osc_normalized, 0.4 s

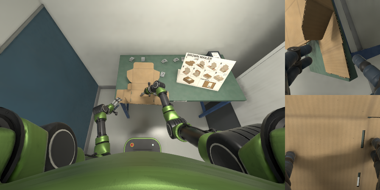R 573 -58 18, 21 -1 -98, 8 -100 2, 126, tips 0 -75 145, 12 74 147, -12 74 147. L 477 218 42, 72 -49 -50, -36 35 -86, 69, tips 0 44 146, 12 -43 147, -12 -43 147. Base. Head 0 62. Camera 95 1 913, 47 0 -88, 0 -100 0

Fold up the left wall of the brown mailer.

[0.002, 0.000, -0.001, 0.000, 0.000, 0.000, -0.85, 0.000, 0.000, 0.000, 0.000, 0.000, 0.000, 0.000, 0.000, 0.000, 0.196, -0.002, 0.005, 0.000, 0.000, 0.000, -0.11, 0.000, 0.000, 0.000, 0.000, 0.000, 0.000, 0.000, 0.000, 0.000, 0.000, 0.000, 0.000, 0.000, 0.000]
